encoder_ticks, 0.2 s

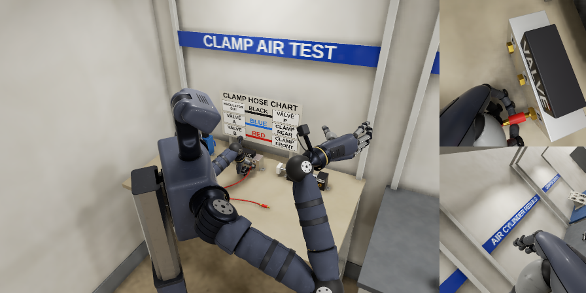R joints 62 45 -18 136 -144 75 -59, 500 -156 648, 59 81 -3, 79 -57 20, 96, tips 15 -12 123, 21 106 124, 4 106 125, -13 107 122, -28 104 102. L joints -4 15 32 101 14 -84 122, 434 507 28, 75 -16 -64, 49 -52 70, 2, tips 19 -33 106, 22 -56 108, 6 -45 63, -10 -43 56, -22 -42 51. Torso joints 834. Base. Camera -38 -874 1150, 17 82 -54, 96 -26 -8
2755,2558,1842,3596,411,2899,1373,96,15,-12,123,21,106,124,4,106,125,-13,107,122,-28,104,102,2005,2222,2416,3195,2212,1091,3439,2,19,-33,106,22,-56,108,6,-45,63,-10,-43,56,-22,-42,51,834,0,0,2048

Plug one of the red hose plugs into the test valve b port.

2755,2556,1840,3595,408,2898,1373,96,15,-12,123,21,106,124,4,106,125,-13,107,122,-28,104,102,2016,2228,2415,3182,2213,1094,3436,0,19,-43,100,22,-40,97,6,-45,63,-10,-44,56,-22,-42,51,834,0,0,2048
